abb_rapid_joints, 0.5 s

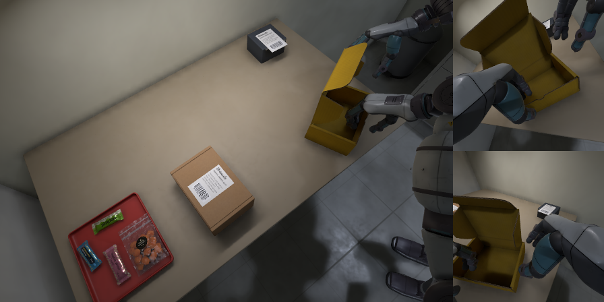R joints 65 70 -50 112 61 -46 63, 712 -308 145, 7 50 -86, 98 -19 -3, 61, tips 22 17 153, 30 99 155, 6 99 155. L joints 68 13 -60 110 13 -99 59, 655 -127 93, 1 -1 -100, -100 7 -1, 35, tips 21 -30 153, 30 -86 155, 6 -85 155. Torso joints 470. Base. Camera 846 435 776, 22 -40 -89, -91 -41 -4
T_ROB_R: MoveAbsJ [65.0,69.9,-49.6,112.1,61.2,-45.9,63.2], vmax, fine, tool0;
T_ROB_R: g_MoveTo 61.0;
T_ROB_R: Set_thumb [21.7,17.2,153.1];
T_ROB_R: Set_index [29.9,98.6,154.6];
T_ROB_R: Set_middle [5.8,98.5,154.6];
T_ROB_L: MoveAbsJ [67.8,13.2,-59.8,109.9,13.5,-98.7,59.4], vmax, fine, tool0;
T_ROB_L: g_MoveTo 35.4;
T_ROB_L: Set_thumb [21.2,-29.9,153.1];
T_ROB_L: Set_index [29.7,-85.9,154.8];
T_ROB_L: Set_middle [6.1,-85.5,154.5];
Set_torso [469.7];
Set_base [0.0,0.0,0.0];

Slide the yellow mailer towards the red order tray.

T_ROB_R: MoveAbsJ [65.0,69.8,-49.6,112.0,61.4,-45.9,63.1], vmax, fine, tool0;
T_ROB_R: Set_thumb [21.6,17.5,153.1];
T_ROB_R: Set_index [29.9,98.2,155.1];
T_ROB_R: Set_middle [6.0,97.8,154.7];
T_ROB_L: MoveAbsJ [66.6,13.7,-60.9,108.7,12.3,-96.4,59.7], vmax, fine, tool0;
T_ROB_L: g_MoveTo 35.8;
T_ROB_L: Set_thumb [21.3,-29.8,153.1];
T_ROB_L: Set_index [29.7,-86.5,154.5];
T_ROB_L: Set_middle [6.1,-85.1,154.1];
Set_base [0.2,-0.1,0.0];
